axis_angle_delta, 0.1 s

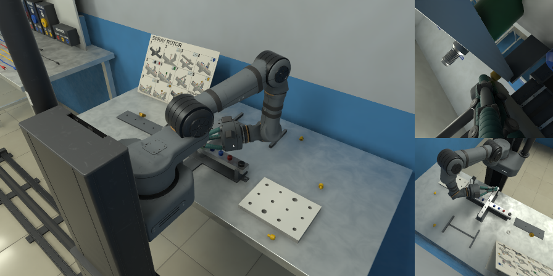R 299 112 128, -70 71 -10, 9 -6 -99, 3. Base. Camera -276 -479 777, 61 51 -61, 64 -77 -1

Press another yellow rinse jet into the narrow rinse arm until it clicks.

position: 0.6 -0.2 1.1; rotation: -0.14 -0.99 0.00 1.5; gripper: 4.3
base: 0.0 0.0 0.0
